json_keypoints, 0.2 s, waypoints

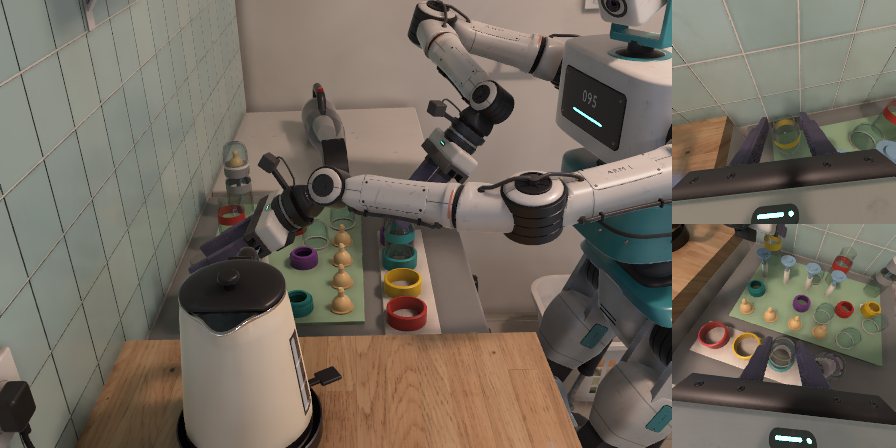R 473 -38 113, 64 2 -77, 3 -100 0, 43. L 830 46 113, 83 -21 -52, -24 -97 0, 58. Base. Camera 738 1024 679, -12 -87 -47, -99 16 -4
{"right": {"points": [396.1, -40.3, 204.6, 472.2, -6.3, 112.7, 473.9, -69.5, 112.5]}, "left": {"points": [730.5, 71.7, 174.7, 820.4, 8.4, 112.7, 839.6, 84.3, 112.5]}, "base": [0.0, 0.0, 0.000]}

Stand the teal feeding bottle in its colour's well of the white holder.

{"right": {"points": [396.1, -40.3, 204.4, 472.1, -0.3, 112.5, 474.2, -75.5, 112.3]}, "left": {"points": [730.7, 71.7, 175.6, 823.0, 18.0, 113.6, 837.3, 74.6, 113.4]}}
